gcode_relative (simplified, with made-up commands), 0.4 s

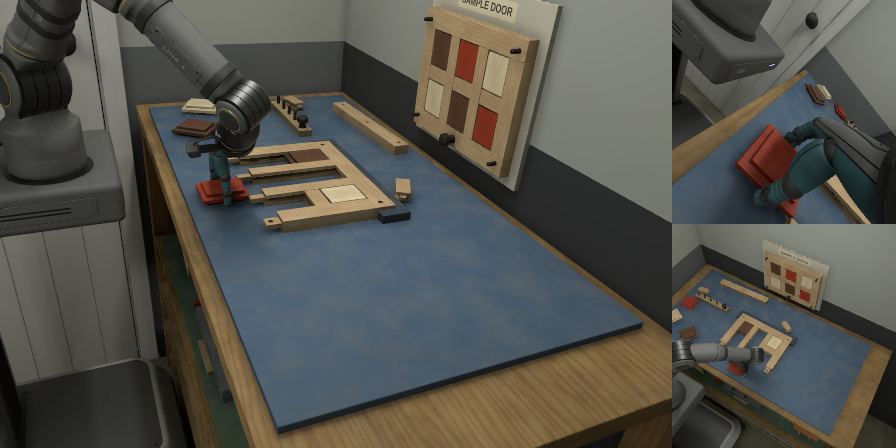R 337 -172 26, 0 1 -100, -1 100 1, 69, tips 13 0 105, 17 82 106, 4 80 105. Base. Camera 143 -1070 482, 37 79 -49, 92 -39 6

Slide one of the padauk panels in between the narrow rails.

G91 G1 X3.8 Y-0.1 Z-0.2 A0.0 B0.0 C0.0 S54.0
